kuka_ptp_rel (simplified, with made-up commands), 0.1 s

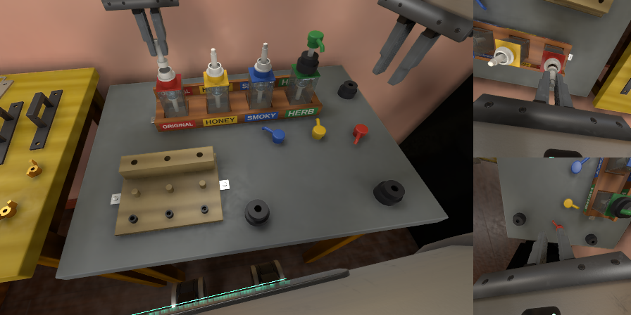R joints 103 71 -80 119 105 -107 -57, 350 -300 1012, 0 0 -100, 95 30 0, 19. L joints 102 12 -93 64 101 -95 49, 530 52 987, 0 0 -100, 6 100 0, 10. Torso joints 349. Base. Head -11 56. Camera 110 -14 1210, 55 -11 -83, -20 -98 0

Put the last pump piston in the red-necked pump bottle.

R: PTP_REL {A1 -0.04, A2 0.03, A3 -0.02, A4 0.04, A5 -0.04, A6 0.05, A7 0.00}
L: PTP_REL {A1 0.07, A2 0.06, A3 -0.65, A4 0.20, A5 0.34, A6 0.55, A7 0.03}
L: GRIP(7.3)
